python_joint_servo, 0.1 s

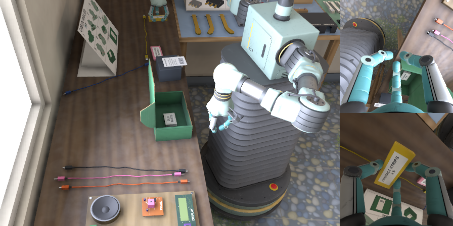R joints 91 90 -88 81 -127 113 53, 346 -655 906, 1 0 -100, 15 99 0, 46, tips 0 -38 147, 22 15 145, -23 15 146. L joints 112 60 -103 121 -113 109 65, 405 290 970, 0 0 -100, 76 64 0, 17, tips 0 17 147, 14 -8 147, -14 -8 146. Torso joints 305. Base. Camera 877 1083 1892, -25 -68 -69, -95 31 3
right.servo_j([1.586, 1.565, -1.539, 1.408, -2.220, 1.965, 0.925])
right.gripper.move(0.046)
right.move_thumb(0.000, -0.038, 0.147)
right.move_index(0.022, 0.015, 0.145)
right.move_middle(-0.023, 0.015, 0.146)
left.servo_j([1.956, 1.042, -1.798, 2.114, -1.965, 1.898, 1.140])
left.gripper.move(0.017)
left.move_thumb(0.000, 0.017, 0.147)
left.move_index(0.014, -0.008, 0.147)
left.move_middle(-0.014, -0.008, 0.146)
torso.move(0.305)
base.move(0.000, 0.000, 0.000)

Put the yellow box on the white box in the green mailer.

right.servo_j([1.606, 1.558, -1.514, 1.399, -2.266, 2.037, 0.884])
right.gripper.move(0.031)
right.move_thumb(0.000, -0.028, 0.144)
right.move_index(0.020, 0.007, 0.143)
right.move_middle(-0.022, 0.008, 0.144)
left.servo_j([1.956, 1.041, -1.798, 2.112, -1.964, 1.898, 1.140])
left.move_thumb(0.000, 0.016, 0.147)
left.move_middle(-0.014, -0.008, 0.147)
